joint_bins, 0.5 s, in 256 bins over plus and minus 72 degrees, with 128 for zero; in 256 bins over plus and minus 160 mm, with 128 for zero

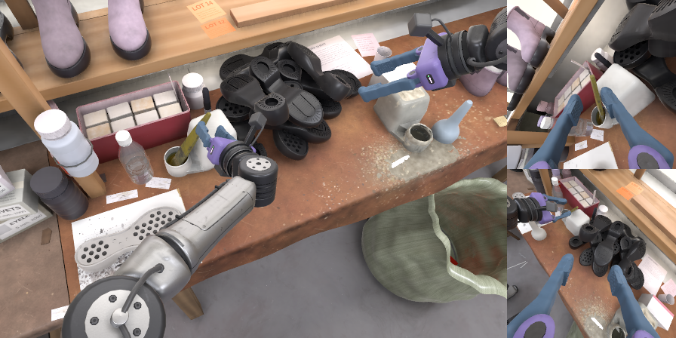R joints 116 53 -109 93 -72 46 -4, 622 -238 326, 54 46 -71, 64 -76 0, 58. L joints 91 4 -116 66 -154 60 68, 740 44 166, 91 11 -39, -14 -83 -55, 32. Torso joints 188. Camera 294 156 766, 46 -23 -86, -39 -92 3

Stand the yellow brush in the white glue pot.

128 128 128 128 128 128 128 148 143 155 140 173 146 134 135 80 128
